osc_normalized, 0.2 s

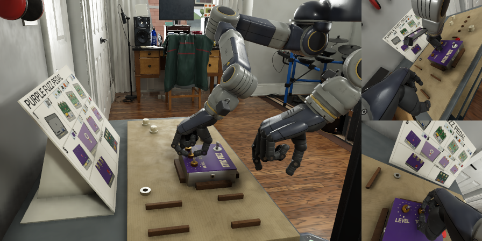R 522 21 56, -2 1 -100, 92 -39 -2, 4, tips 14 34 107, 18 60 108, 7 44 64, -10 41 57, -22 41 52. L 397 226 131, 2 -1 -100, -91 42 -2, 28, tips 15 -17 124, 15 -76 125, 6 -43 74, -10 -40 66, -21 -39 59. Base. Camera 669 680 405, -17 -93 -34, -99 17 1

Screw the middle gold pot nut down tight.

[0.000, 0.000, 0.000, 0.000, 0.000, 0.000, 0.87, -0.013, -0.063, 0.019, -0.007, 0.056, 0.020, 0.000, 0.000, 0.000, 0.000, 0.000, 0.000, 0.000, 0.000, 0.000, 0.000, 0.000, 0.000, 0.000, 0.000, 0.000, 0.43, 0.000, 0.000, 0.000, 0.000, 0.000, 0.000, 0.000, 0.000, 0.000, 0.000, 0.000, 0.000, 0.000, 0.000, 0.000, 0.000, 0.000, 0.000]
